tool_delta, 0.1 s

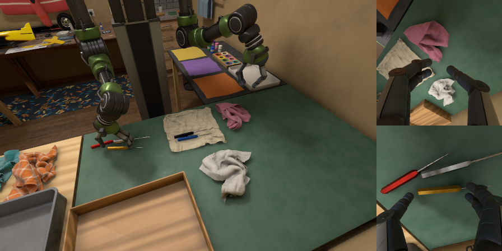R -336 568 473, 0 100 0, 100 0 0, 103, tips 0 -61 146, 12 59 147, -12 59 147. L 237 378 629, 0 100 0, 85 0 -52, 28, tips 0 23 145, 12 -22 146, -12 -22 147. Base. Camera 600, -3 70 72, 100 4 0

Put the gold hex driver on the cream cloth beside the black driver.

R500499510500500500501t500499500i500500500m500500500 L500500500500500500501t500500500i500499500m500500500 B500500500
